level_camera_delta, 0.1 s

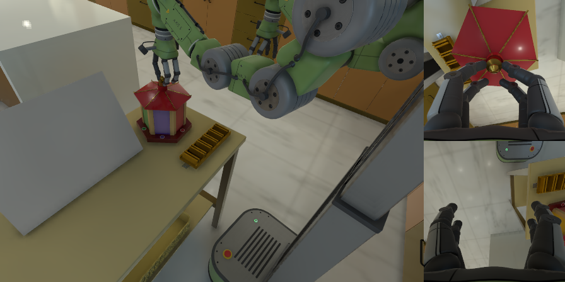R 247 416 944, 0 100 0, -67 0 -74, 126, tips 18 -74 147, 18 74 147, -18 74 147, -18 -74 147. L -121 455 782, 0 100 0, -58 1 81, 24, tips 18 19 146, 18 -21 147, -18 -18 147, -18 18 146. Base. Camera 1480, 7 69 72, 100 -10 0

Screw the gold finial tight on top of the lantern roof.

R500500500500500500500 L499501501500492500485t500495498i500511496m500510496r500491497
